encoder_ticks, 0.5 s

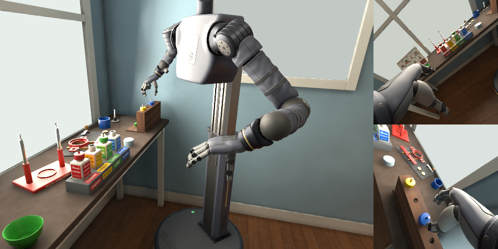R joints 67 137 -130 97 4 28 63, 45 -619 1002, 0 -1 -100, 99 -11 0, 57, tips 15 11 124, 23 83 125, 7 82 125, -10 40 66, -21 39 59. L joints -36 32 46 109 96 -81 -72, 290 431 1015, 18 -19 -96, -65 72 -26, 96, tips 15 12 123, 21 -106 124, 4 -106 125, -13 -107 122, -28 -104 102. Torso joints 873. Base. Camera 667 908 1362, -49 -81 -33, -86 51 4
2812,3602,567,3157,2096,2365,2769,57,15,11,124,23,83,125,7,82,125,-10,40,66,-21,39,59,1644,2417,2576,3287,3144,1125,1225,96,15,12,123,21,-106,124,4,-106,125,-13,-107,122,-28,-104,102,873,0,0,2048

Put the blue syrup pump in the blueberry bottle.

2861,3580,515,3102,2090,2389,2744,56,14,11,125,23,83,125,7,83,125,-10,40,65,-21,39,59,1643,2417,2576,3288,3144,1125,1225,96,15,12,123,21,-106,124,4,-106,125,-13,-107,122,-28,-104,102,873,0,0,2048
